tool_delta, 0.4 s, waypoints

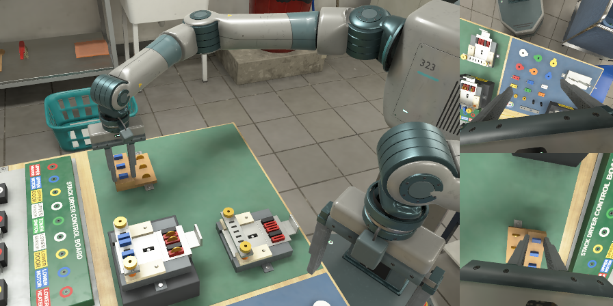R -242 802 809, 0 100 0, -93 0 -37, 39. L 213 551 328, 0 100 0, 74 0 -67, 128. Base. Camera 845, 4 66 75, 100 -5 0

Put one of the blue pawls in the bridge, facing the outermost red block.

R500500500500500501461 L500500500500500500500 B500500500
